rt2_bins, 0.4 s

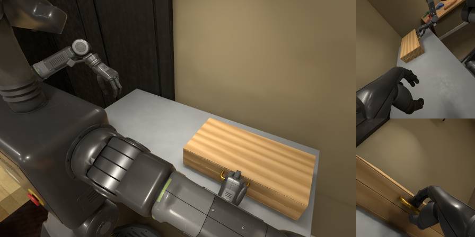R 341 -371 78, 79 -2 -61, 61 -1 79, 23, tips 15 28 125, 24 65 125, 6 66 125, -10 40 66, -21 39 60. L 387 271 238, 0 0 -100, -21 98 0, 39, tips 15 -20 124, 24 -74 126, 6 -74 125, -10 -40 66, -21 -39 60. Base. Camera -137 -441 724, 66 43 -62, 53 -85 -1

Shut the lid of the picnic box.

0 121 128 133 128 128 128 193 128 128 128 128 128 128 128 128 128 128 128 128 128 128 128 128 128 128 128 128 128 151 128 128 128 128 128 128 128 128 128 128 128 128 128 128 128 128 128 128
